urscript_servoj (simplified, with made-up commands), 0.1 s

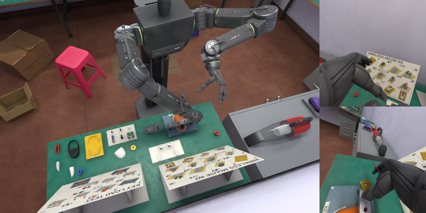R joints 107 12 -144 100 20 -1 108, 468 29 105, -19 14 -97, 59 81 0, 37, tips 12 5 105, 12 73 106, 5 36 62, -8 34 55, -18 33 50. L joints 115 40 -105 133 43 -73 154, 502 36 370, 42 -62 -66, -85 -53 -5, 81, tips 13 10 103, 18 -89 104, 3 -89 105, -11 -90 102, -24 -88 86. Torso joints 787. Base. Camera 823 -335 1028, -46 19 -87, 37 93 0
right: servoj([1.8711, 0.2039, -2.5076, 1.7387, 0.3419, -0.0115, 1.8896])
right: rq_move(137)
right: set_thumb([0.012, 0.005, 0.105])
right: set_index([0.012, 0.073, 0.106])
right: set_middle([0.005, 0.036, 0.062])
right: set_ring([-0.008, 0.034, 0.055])
right: set_little([-0.018, 0.033, 0.050])
left: servoj([2.0056, 0.7008, -1.8376, 2.3181, 0.7471, -1.2730, 2.6834])
left: rq_move(0)
left: set_thumb([0.013, 0.010, 0.103])
left: set_index([0.018, -0.089, 0.104])
left: set_middle([0.003, -0.089, 0.105])
left: set_ring([-0.011, -0.090, 0.102])
left: set_little([-0.024, -0.088, 0.086])
set_torso([0.787])
set_base([0.000, 0.000, 0.0000])

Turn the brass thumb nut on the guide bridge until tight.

right: servoj([1.9329, 0.1236, -2.5252, 1.8254, 0.3470, -0.2123, 1.8827])
right: rq_move(136)
right: set_middle([0.005, 0.036, 0.061])
set_base([0.000, 0.000, -0.0001])
